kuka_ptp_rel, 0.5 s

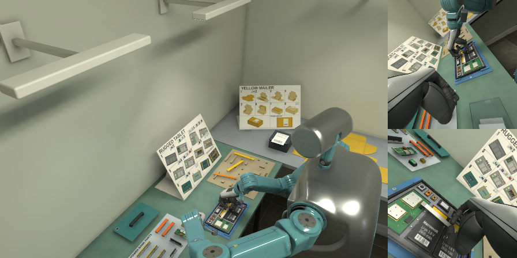R joints 31 3 -48 109 -4 -101 51, 436 -15 10, -11 3 -99, 99 -5 -11, 0, tips 18 35 106, 19 56 108, 7 45 63. L joints 106 61 -120 110 104 -32 -29, 457 220 71, 0 0 -100, -42 91 0, 0, tips 21 -44 80, 17 -47 124, 6 -43 74. Torso joints 292. Base. Camera 14 922 1145, 46 -70 -55, -84 -54 -2

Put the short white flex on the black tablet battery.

R: PTP_REL {A1 0.22, A2 -0.31, A3 0.01, A4 -0.45, A5 0.09, A6 -0.45, A7 -0.12}
R: GRIP(8.2)
R: SET_thumb({thumb_x -0.1, thumb_y -10.6, thumb_z 3.6})
R: SET_index({index_x -0.9, index_y 9.5, index_z 0.8})
R: SET_middle({middle_x 0.0, middle_y -1.0, middle_z 3.1})
